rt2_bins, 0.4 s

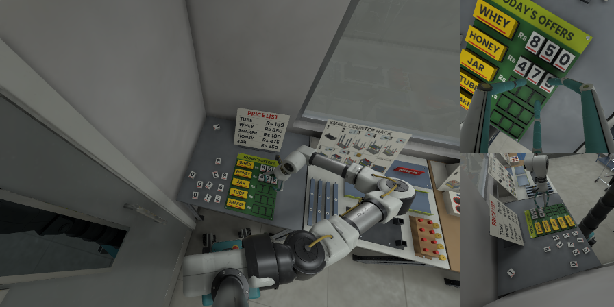R 395 -294 48, 5 16 -99, -34 -93 -16, 55, tips 0 -34 200, 30 17 200, -30 17 200. Base. Camera 41 -19 1153, 45 -5 -89, -12 -99 -1

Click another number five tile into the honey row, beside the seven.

0 126 129 109 124 129 128 175 128 128 128 128 128 128 128 128 128 128 128 128
